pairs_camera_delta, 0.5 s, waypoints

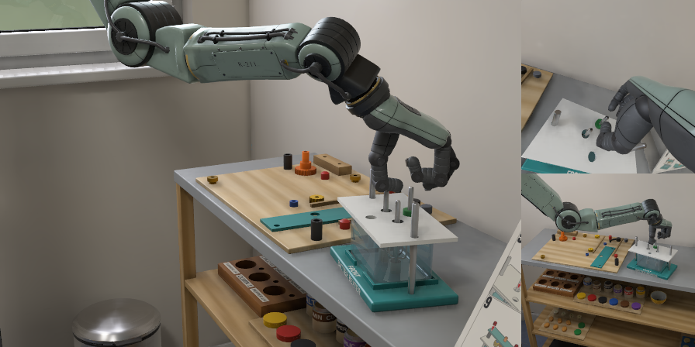R 230 29 1108, 6 93 37, 100 -7 0, 15, tips 22 32 129, 23 80 131, 8 52 89, -14 48 80. Camera 477, -1 -96 -28

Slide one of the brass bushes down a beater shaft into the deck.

position x=+0 y=-6 z=-2 rotation rx=+0.2 ry=-0.1 rz=+0.1 grip=+1 thumb thumb_x=+0 thumb_y=-1 thumb_z=+4 index index_x=-1 index_y=+4 index_z=+6 middle middle_x=+0 middle_y=+0 middle_z=+1 ring ring_x=+0 ring_y=+0 ring_z=+0
